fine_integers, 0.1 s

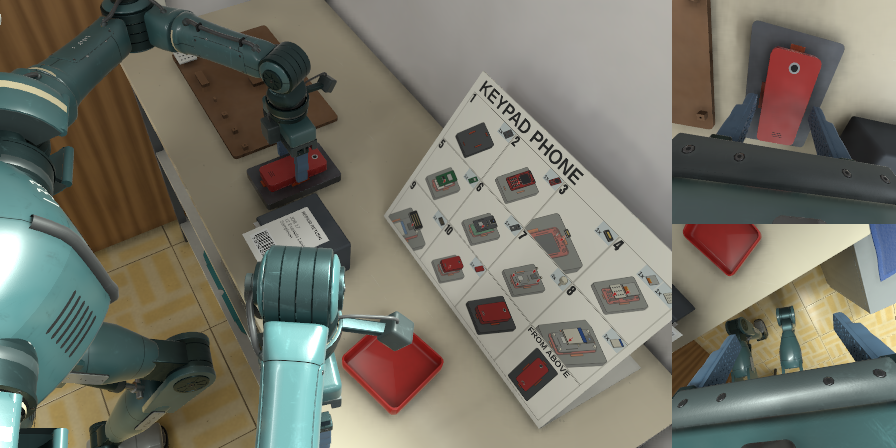R 374 -182 220, 0 0 -100, 0 -100 0, 110. L 431 303 45, 0 1 -100, 29 -96 -1, 62. Base. Camera 348 -430 841, 13 58 -80, 98 -21 0
37439,-18229,21963,-31415,-1,-4,11000,43106,30337,4526,-31026,-4561,-7,6200,0,0,0

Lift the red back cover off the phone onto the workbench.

37438,-18228,21963,-31415,-1,-6,11000,43202,30316,3926,-31027,-4564,-31,6200,0,0,0
